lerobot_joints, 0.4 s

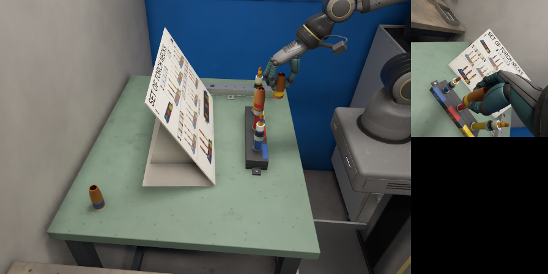R joints 3 -27 3 137 14 33 -19, 379 32 215, 0 1 -100, 99 17 1, 20, tips 13 23 104, 21 56 105, 5 56 105. Torso joints 569. Base. Camera 506 747 627, 7 -76 -64, -100 -9 0
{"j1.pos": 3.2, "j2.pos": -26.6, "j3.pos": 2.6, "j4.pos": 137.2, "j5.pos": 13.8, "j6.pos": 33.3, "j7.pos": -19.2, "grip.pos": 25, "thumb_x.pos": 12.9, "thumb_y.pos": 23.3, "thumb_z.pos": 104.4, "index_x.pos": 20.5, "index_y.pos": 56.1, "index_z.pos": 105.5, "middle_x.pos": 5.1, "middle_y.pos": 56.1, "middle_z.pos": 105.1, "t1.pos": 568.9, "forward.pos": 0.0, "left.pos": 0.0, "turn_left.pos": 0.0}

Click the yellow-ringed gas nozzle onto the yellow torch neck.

{"j1.pos": 7.8, "j2.pos": -19.1, "j3.pos": -9.0, "j4.pos": 126.0, "j5.pos": 13.4, "j6.pos": 38.0, "j7.pos": -26.5, "grip.pos": 7, "thumb_x.pos": 14.7, "thumb_y.pos": 38.5, "thumb_z.pos": 99.7, "index_x.pos": 19.1, "index_y.pos": 47.6, "index_z.pos": 103.3, "middle_x.pos": 4.9, "middle_y.pos": 47.6, "middle_z.pos": 102.1, "t1.pos": 569.0, "forward.pos": -0.1, "left.pos": 0.0, "turn_left.pos": 0.0}
